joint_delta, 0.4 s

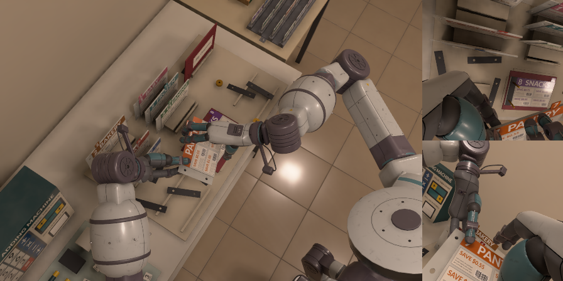R joints 120 36 -63 129 48 -84 61, 672 45 216, 33 17 -93, 84 39 37, 119, tips 21 -14 152, 30 130 154, 6 130 154. L joints 118 48 -62 92 123 -99 103, 693 127 208, -55 -79 -26, -26 -13 96, 0, tips 21 -47 153, 30 -68 155, 6 -68 154. Torso joints 282. Base. Camera 413 493 1386, 20 -37 -91, -76 -64 9

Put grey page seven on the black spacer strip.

R480505482505465528502500t500500500i500499500m500500500 L499502500502500502500500t499489497i500507498m501505498 T501 B500500500
